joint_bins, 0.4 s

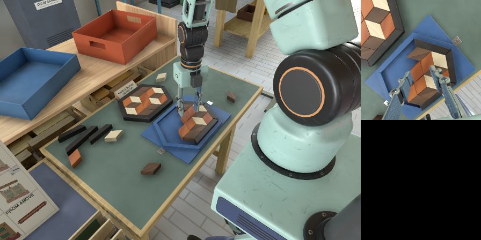R joints 24 43 -1 123 6 14 -3, 383 -167 772, 1 0 -100, -47 -88 -1, 48. Torso joints 365. Base. Camera 28 350 1343, 43 -56 -71, -79 -61 0

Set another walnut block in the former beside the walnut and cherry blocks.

179 130 137 114 106 140 80 93 128 128 128 128
